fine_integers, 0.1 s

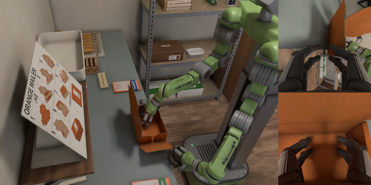R 631 18 808, 53 0 -85, 2 -100 1, 69, tips 19 -43 147, 18 42 147, -18 43 146, -18 -43 147. L 519 301 825, 48 -77 -42, 2 -46 89, 23, tips 19 20 147, 18 -19 147, -18 -19 146, -18 19 147. Base. Camera 856 989 1889, -16 -74 -66, -98 19 3
63076,1789,80805,30139,346,8614,6918,1854,-4272,14670,1842,4246,14672,-1842,4291,14643,-1842,-4346,14655,51904,30107,82453,20088,3353,5021,2294,1861,2004,14688,1842,-1891,14656,-1842,-1891,14627,-1842,1915,14673,0,0,0

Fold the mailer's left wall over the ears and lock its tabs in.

62929,1724,79729,29946,407,8459,6969,1854,-4291,14669,1842,4282,14673,-1842,4281,14651,-1842,-5456,14751,56669,30852,82116,20048,3719,5620,2250,1858,1988,14698,1842,-1875,14660,-1842,-1876,14631,-1842,1864,14676,-1,-2,3
